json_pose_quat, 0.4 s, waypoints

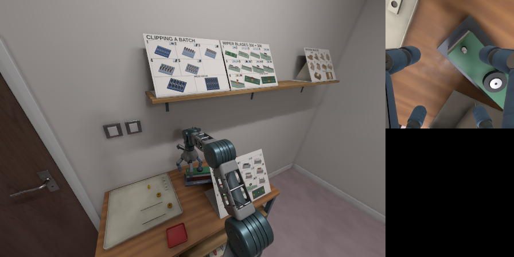R 614 -156 962, 0 0 -100, -32 -95 0, 109, tips 0 -64 157, 64 0 157, 0 64 157, -64 0 157. Base. Camera 22 122 1589, 80 -40 -45, -45 -89 0
{"arm": {"position": [0.614, -0.156, 0.962], "rotation": [0.001, -0.987, 0.161, 0.001], "gripper": 0.109, "thumb": [0.000, -0.064, 0.157], "index": [0.064, 0.000, 0.157], "middle": [0.000, 0.064, 0.157], "ring": [-0.064, 0.000, 0.157]}, "base": [0.000, 0.000, 0.000]}

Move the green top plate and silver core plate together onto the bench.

{"arm": {"position": [0.628, -0.236, 0.954], "rotation": [0.000, -0.873, 0.487, 0.001]}}
